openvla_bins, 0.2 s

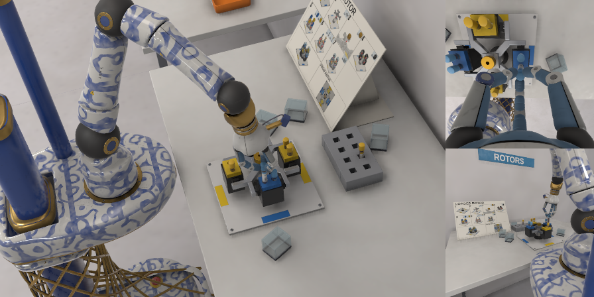R 99 38 1706, 30 60 75, -23 80 -55, 11, tips 0 -13 146, 13 7 146, -12 7 146. Base. Camera 2358, -11 -68 -73

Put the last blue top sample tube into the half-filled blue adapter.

128 131 131 128 128 128 0 128 128 128 128 128 128 128 128 128 128 128 128
